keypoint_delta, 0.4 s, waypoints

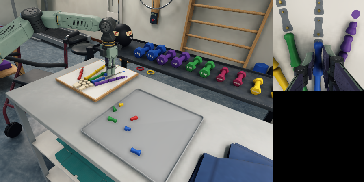R -128 457 873, 0 100 0, 71 0 -70, 14. Base. Camera 511, 3 55 83, 100 -5 0

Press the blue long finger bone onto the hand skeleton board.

R500511500510501491491501509 B500500500
